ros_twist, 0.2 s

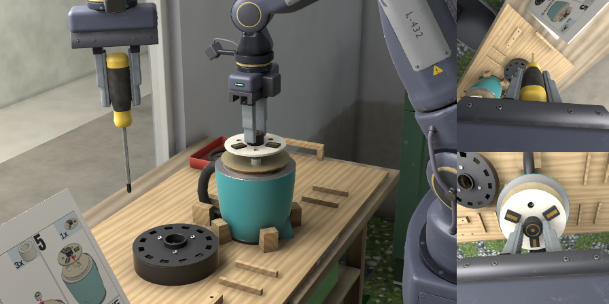R 487 -9 215, -1 0 -100, -1 -100 0, 31. L 518 336 379, -1 0 -100, 82 57 -1, 29. Base. Camera -36 1041 652, 45 -81 -38, -88 -48 -2

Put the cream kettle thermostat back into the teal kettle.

right_twist: {linear: {x: 0.004, y: -0.002, z: -0.019}, angular: {x: 0.00, y: 0.00, z: 0.00}}
right_gripper: {position: 0.025}
left_twist: {linear: {x: 0.000, y: 0.000, z: 0.000}, angular: {x: 0.00, y: 0.00, z: 0.00}}
left_gripper: {position: 0.000}
cmd_vel: {linear: {x: 0.000, y: 0.000}, angular: {z: 0.00}}
